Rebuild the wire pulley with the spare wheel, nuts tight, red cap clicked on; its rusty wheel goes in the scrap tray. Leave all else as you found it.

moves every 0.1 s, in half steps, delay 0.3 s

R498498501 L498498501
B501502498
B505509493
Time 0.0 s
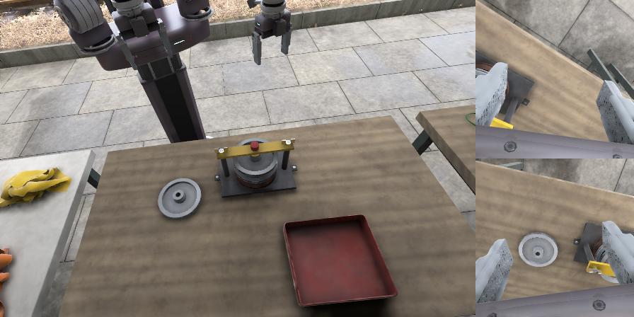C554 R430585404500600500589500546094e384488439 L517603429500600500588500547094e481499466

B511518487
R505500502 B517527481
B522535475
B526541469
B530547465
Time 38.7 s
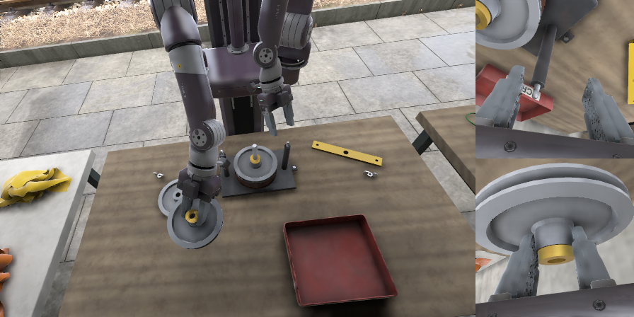C554 R456641305472582450588500452037e459549388 L521636378522589459582506557062e527528436

R487530482498506501500 L445504493492514493500
R489532483497506499500 L447508493490514494500
R491536487496506500500 L453516490490514494500
R495536489493506504500 L458524487490514494500
R497534495492504506500 L471526486492512493500
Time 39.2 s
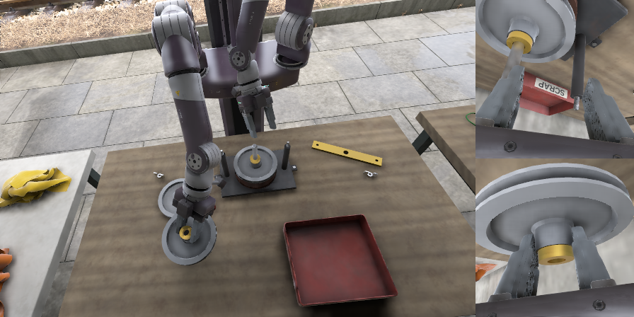C554 R451651299468581451585501447037e458559381 L506636376524583450588503547062e519532435

R501528497493502504500 L485526487493510495500
R503520501495502503500 L497522490495508498500
R504510503495502503500 L502516495497504499500
R505498502 L502508499
hold
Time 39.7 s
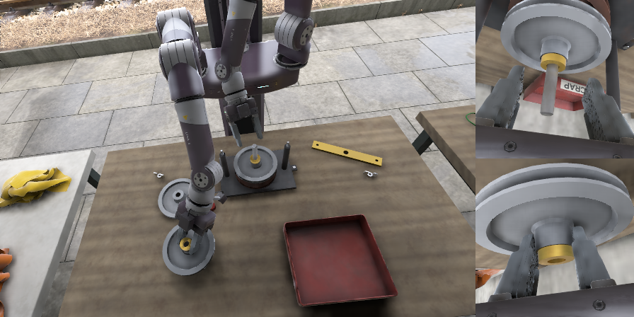C554 R448663295464578449582500443037e459571377 L496643372523578441593500537062e510540431

hold
hold
L504498503
R504490504
R504488504
hold
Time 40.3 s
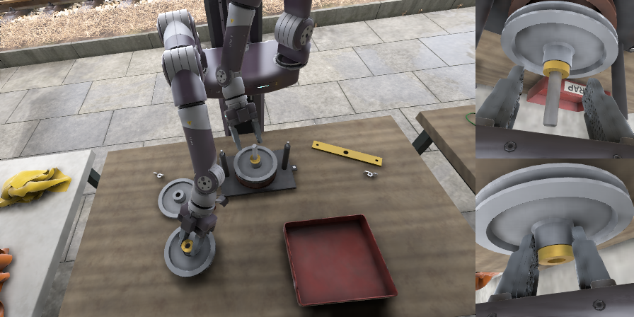C554 R448666295463577448581500442037e459574376 L495646371523577440594500535062e509542430

hold
hold
R503504505 L504510496500502500500
R503518505497500504500 L509522487
R503522505 L512534479
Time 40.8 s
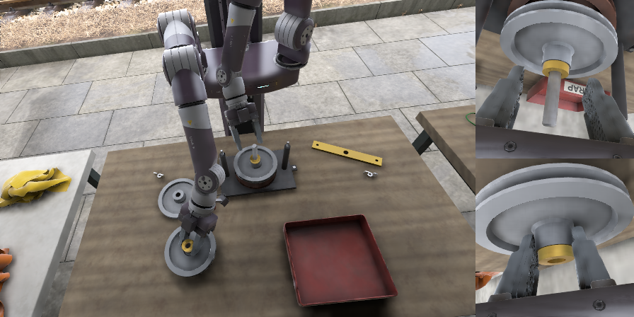C554 R448666295463577448581500442037e459573376 L496646371523577440594500535062e509542430

R504512503 L513538476
R503508505 L512534479
R502500504 L510526484
R502500504 L506516490
R502500504 L504506496
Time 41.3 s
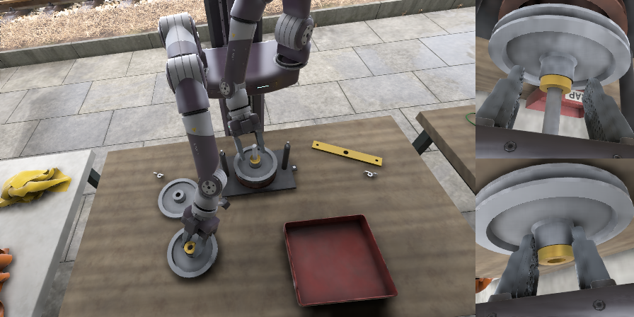C554 R448672295462577448581500442037e460578376 L498654365522577440594499535062e508548425

hold
hold
L501500502
R502504504501500502525 L501500502498500501460
L501498502498500501460
L501498502500500500460
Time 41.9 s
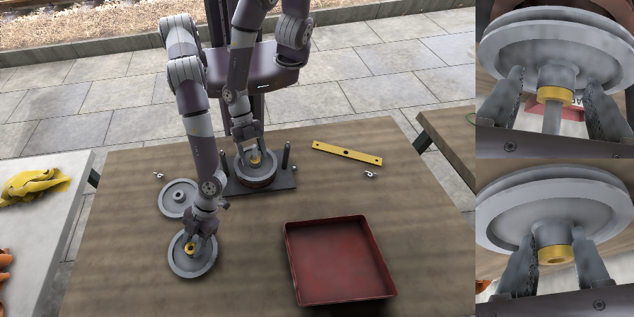C554 R448673295463576447581500442037e460580375 L499657362522577440594500534062e508551422

L501498502500500500490
L501492502500500500490
R499498503 L501482502500500500490
L501468502
L498450501
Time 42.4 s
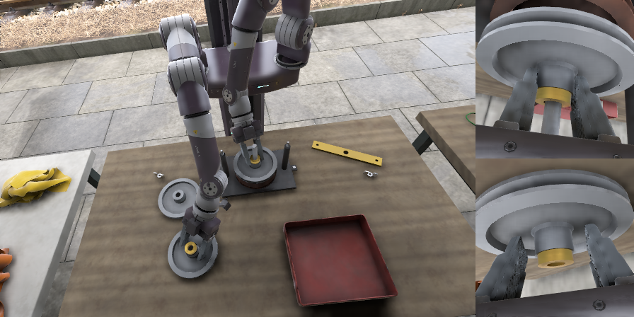C554 R449673295462576448581500442062e460580375 L499657363522576439594500534036e508552422

L499438503497500499500
L496422502
L498418501
L498420501
L498422501
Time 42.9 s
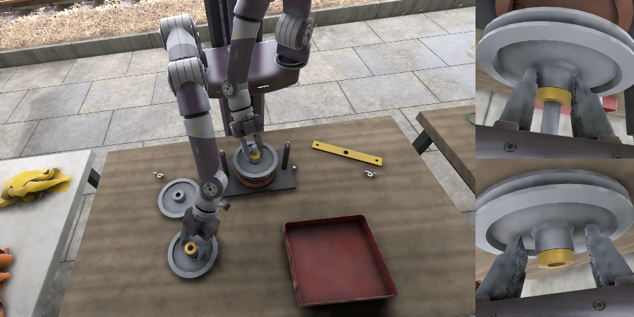C554 R449674295462576448581501442062e460580375 L499649363522577440594500534037e510545424

L498424501
R504492507 L509432500
R509482513 L527444496497498499500
R513470522 L554456491498494501500
R519460529 L577468489503494501500
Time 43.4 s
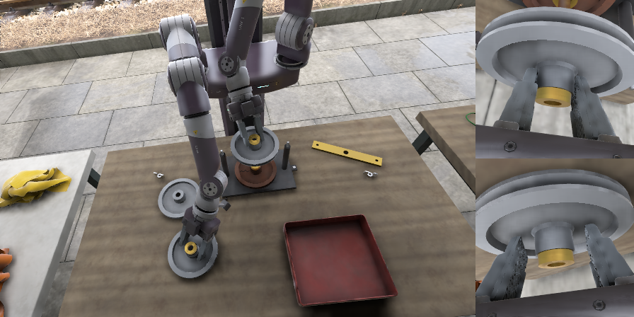C554 R449674295462576448581501442062e460580375 L499631363522577440594500534037e517533431

R524454535500500500494 L590476489505494502500
R525448537500498500500 L595480489506492504500
R529442546500496500500 L595484489504492503500
R536436560500494500500 L594486487500492500500
R542436571500492500500 L592492488499492498500
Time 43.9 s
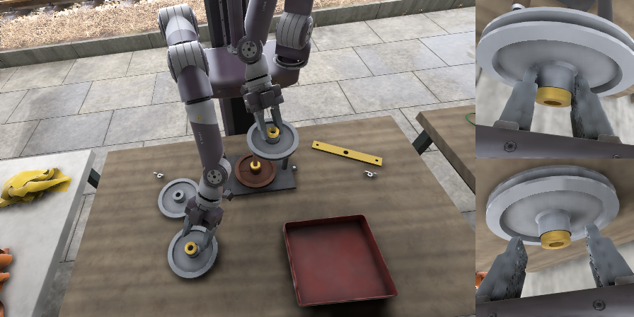C554 R453666301462576447582500442056e462571380 L515622360523580444593500537037e527527435

R546438575502490499500 L588498488499492498500
R546442575502490499500 L578508491499492498500
R544444576502492499500 L565516492499494498500
R545446578503492501500 L553522494499494498500
R546448580503490501500e511442555 L542526495497494499500
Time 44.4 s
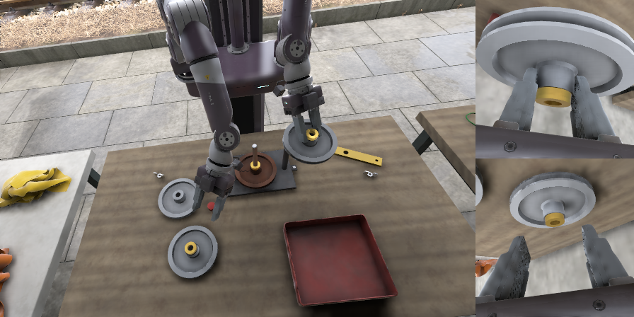C554 R463649317466576444585500448056e465554394 L541622355525582448590501543037e535526434

R547450582500490500500 L534528497497496499500
R549452581500490500500 L529532499499496498500
R547454582502490499500 L525534501499496498500
R548458583502490499500 L520538499497496499500
R551466586503490501500 L516540501498496501500
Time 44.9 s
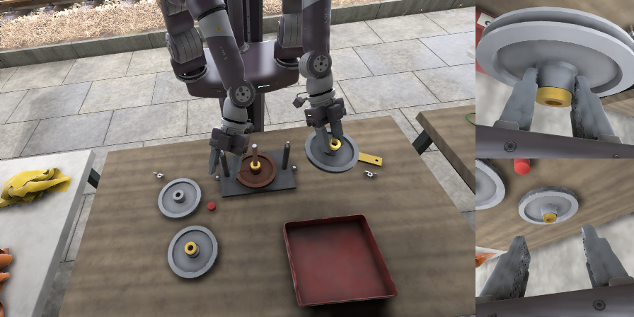C554 R477634337472576441590500456056e467538411 L556631352528581449588500547037e539533429

R554476587503488501500 L513540503500496500500
R556500582502484499500 L510542502499496498500
R553530576502482499500 L507544501
R543558559500484500500 L505544502497498499500e505536475
R530582534500486500500e548542489 L503546501494496496500e501534470
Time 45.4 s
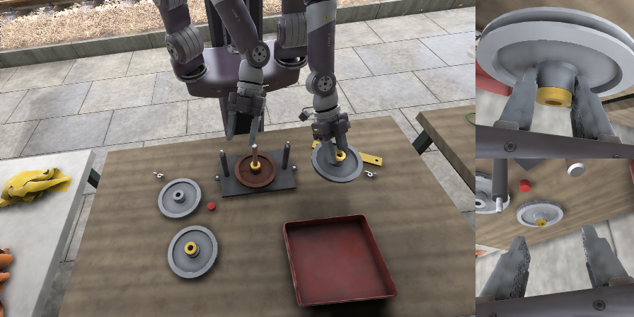C554 R491624359478576439594500466056e467530427 L563644352529581450586500551037e541544425

R518590513502488499500 L500542500493496495500
R508580503502490499500 L500534500494498496500
R501560502 L497522504494500496500e499526489
R498542501501496497500e512520492 L496512504494500496500e498516487
R498526501 L495504503
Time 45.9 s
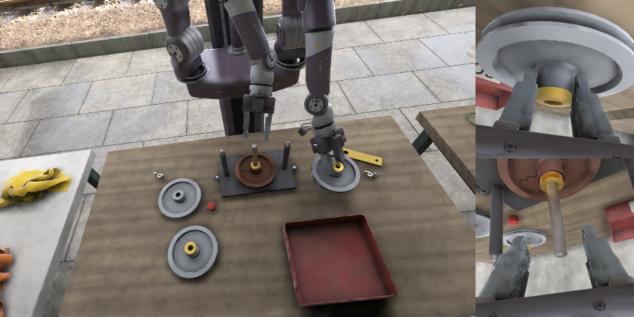C554 R502641371486576436598501479056e477539428 L565659351533579449584500554037e542556420

R498510501500498500500
hold
hold
hold
hold
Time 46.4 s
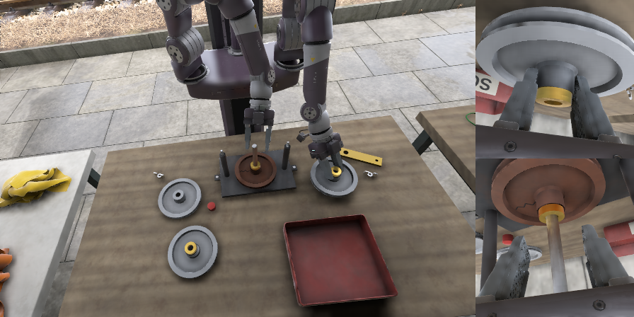C554 R502652371489576437599501483056e481546425 L565665351534577446584500554037e542561418

R495498503 L496490502
R492500502 L494490501
hold
hold
hold
R496510493 L498504505
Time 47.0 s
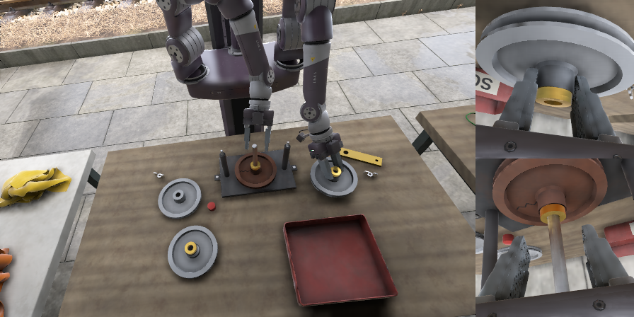C554 R501652371489576437599501483056e480546425 L565665351534577446584500554037e541561418

R494522483 L498516505e500514482
R491532473 L498520505497500499500
R493536468 L497512504
R494534474 L496508506e499508485
R493524481 L497502504
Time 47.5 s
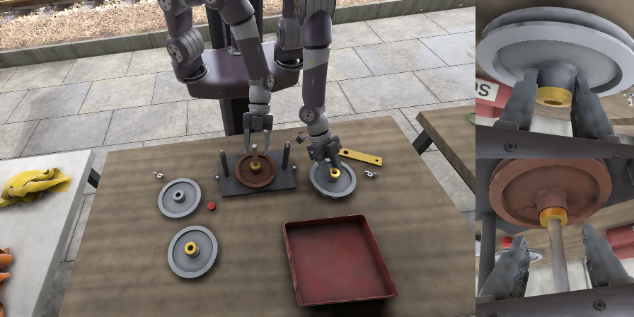C554 R501655368488576437599501483056e481548423 L565668351534577446584500554037e541563416

R495516489 L497500504
R497508495 L496500504
hold
hold
hold
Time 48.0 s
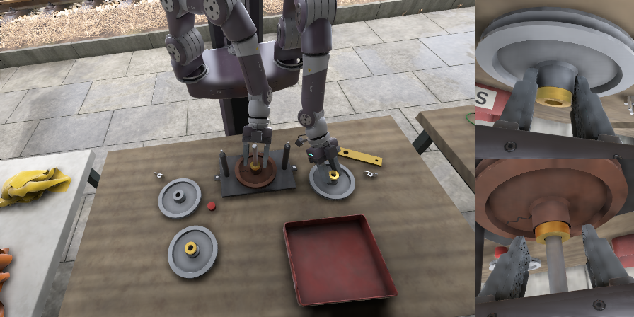C554 R500663362488576437599501483056e483555417 L565671351535576446584500554037e542565413

R496498502499500498460 L497506504500500500525
R496498502499500498460
R498498501500500500462
hold
R500490500
R498476501
